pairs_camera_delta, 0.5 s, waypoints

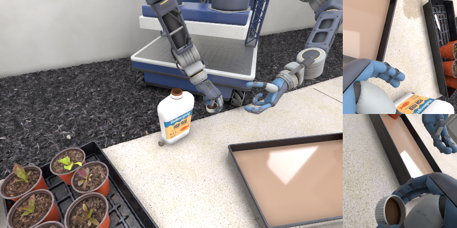R 159 -30 713, 13 73 67, 67 44 -60, 38, tips 13 13 104, 20 63 105, 5 63 105, -8 36 47. L 244 -54 570, -100 -2 1, 1 -100 -8, 58, tips 13 -4 105, 20 -75 105, 5 -74 105, -9 -34 56. Camera 545, 0 -77 -64

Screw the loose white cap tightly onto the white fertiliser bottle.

R: position x=+6 y=-11 z=-116 rotation rx=+16.7 ry=+19.2 rz=-20.2 grip=-15 thumb thumb_x=+1 thumb_y=+15 thumb_z=-3 index index_x=-1 index_y=-7 index_z=-1 middle middle_x=+0 middle_y=-9 middle_z=-2 ring ring_x=+0 ring_y=+0 ring_z=+0 | L: position x=+10 y=+4 z=-7 rotation rx=+13.3 ry=-20.7 rz=+5.0 grip=+1 thumb thumb_x=+0 thumb_y=+0 thumb_z=+0 index index_x=+0 index_y=+0 index_z=+0 middle middle_x=+0 middle_y=+0 middle_z=+0 ring ring_x=+0 ring_y=+0 ring_z=+0
